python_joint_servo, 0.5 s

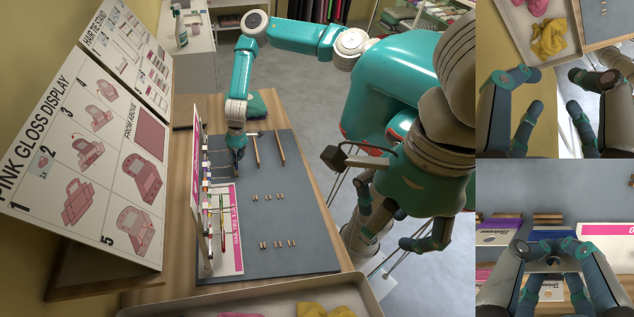R joints 60 83 -91 112 78 -55 30, 366 -421 122, 4 -1 -100, 96 27 3, 1, tips 0 -8 122, 7 0 123, 0 7 123, -7 0 123. L joints 114 41 -75 62 -67 109 -40, 502 141 552, 0 0 -100, 0 -100 0, 42, tips 0 28 123, 28 0 123, 0 -28 123, -28 0 123. Torso joints 567. Base. Camera 750 185 861, -37 -58 -72, -82 57 -3
right.servo_j([1.049, 1.457, -1.592, 1.961, 1.355, -0.955, 0.523])
right.gripper.move(0.001)
right.move_thumb(0.000, -0.008, 0.122)
right.move_index(0.007, 0.000, 0.123)
right.move_middle(0.000, 0.007, 0.123)
right.move_ring(-0.007, 0.000, 0.123)
left.servo_j([1.994, 0.711, -1.314, 1.085, -1.170, 1.896, -0.699])
left.gripper.move(0.042)
left.move_thumb(0.000, 0.028, 0.123)
left.move_index(0.028, 0.000, 0.123)
left.move_middle(0.000, -0.028, 0.123)
left.move_ring(-0.028, 0.000, 0.123)
torso.move(0.567)
base.move(0.000, 0.000, 0.000)

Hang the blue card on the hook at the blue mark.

right.servo_j([1.115, 1.240, -1.574, 2.149, 0.879, -1.172, 1.054])
right.gripper.move(0.000)
right.move_thumb(0.000, 0.003, 0.116)
right.move_index(-0.010, 0.001, 0.112)
right.move_middle(0.000, -0.011, 0.112)
right.move_ring(0.009, 0.001, 0.113)
left.servo_j([1.994, 0.711, -1.314, 1.087, -1.170, 1.895, -0.698])
left.move_index(0.029, 0.000, 0.123)
left.move_middle(0.000, -0.029, 0.123)
left.move_ring(-0.029, 0.000, 0.123)
